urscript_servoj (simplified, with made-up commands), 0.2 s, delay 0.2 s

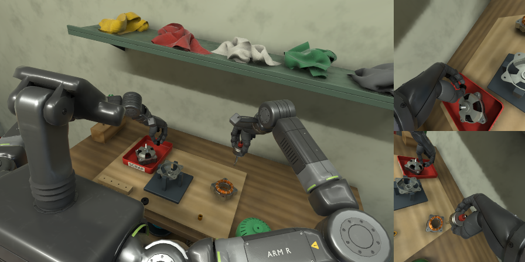R joints 129 64 -98 102 105 -70 6, 500 -262 255, 0 0 -100, 82 57 0, 34, tips 14 21 124, 23 69 125, 6 71 126, -10 43 56, -22 42 50. L joints 95 36 -79 102 67 -72 41, 554 79 120, -1 1 -100, -90 44 1, 5, tips 15 -37 124, 24 -59 126, 6 -55 124, -10 -43 56, -22 -42 51. Torso joints 200. Base. Camera -126 -300 711, 79 24 -56, 36 -93 11
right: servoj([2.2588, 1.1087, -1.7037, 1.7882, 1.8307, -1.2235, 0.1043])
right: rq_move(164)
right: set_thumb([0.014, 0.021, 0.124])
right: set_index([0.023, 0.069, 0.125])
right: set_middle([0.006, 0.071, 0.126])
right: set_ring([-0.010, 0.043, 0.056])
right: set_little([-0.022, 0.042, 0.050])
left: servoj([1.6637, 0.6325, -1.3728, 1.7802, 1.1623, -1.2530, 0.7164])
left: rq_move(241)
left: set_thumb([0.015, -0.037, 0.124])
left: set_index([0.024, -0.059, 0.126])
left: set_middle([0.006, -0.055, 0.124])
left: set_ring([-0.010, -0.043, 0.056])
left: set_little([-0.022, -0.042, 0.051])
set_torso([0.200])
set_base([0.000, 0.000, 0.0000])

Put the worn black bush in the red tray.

right: servoj([2.2596, 1.1092, -1.7031, 1.7875, 1.8316, -1.2252, 0.1035])
right: rq_move(202)
right: set_thumb([0.015, 0.044, 0.118])
right: set_index([0.022, 0.059, 0.123])
right: set_middle([0.006, 0.059, 0.122])
right: set_ring([-0.011, 0.042, 0.056])
left: servoj([1.5665, 0.7370, -1.3117, 1.5148, 1.4488, -1.0850, -0.0027])
left: rq_move(255)
left: set_thumb([0.018, -0.052, 0.118])
left: set_index([0.021, -0.048, 0.122])
left: set_middle([0.006, -0.052, 0.123])
left: set_ring([-0.011, -0.043, 0.056])
left: set_little([-0.022, -0.041, 0.050])
set_base([0.000, 0.000, 0.0003])
